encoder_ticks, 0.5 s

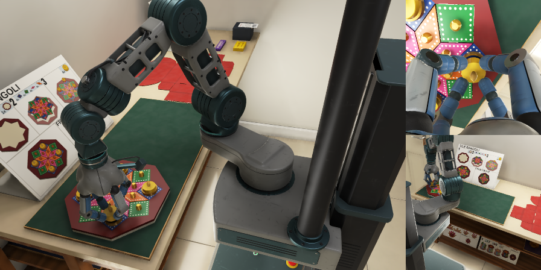R joints 26 -81 17 113 0 50 -15, 410 219 64, 0 0 -100, 34 94 0, 31, tips 0 -25 157, 25 0 157, 0 25 157, -25 0 157. Torso joints 528. Base. Camera 7 636 665, 27 -76 -59, -95 -31 -4
2341,1122,2239,3333,2049,2619,1881,31,0,-25,157,25,0,157,0,25,157,-25,0,157,528,0,0,2048

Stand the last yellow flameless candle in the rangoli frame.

2343,1121,2253,3343,2049,2595,1881,16,0,-18,154,13,0,152,0,14,152,-13,0,152,528,0,0,2048
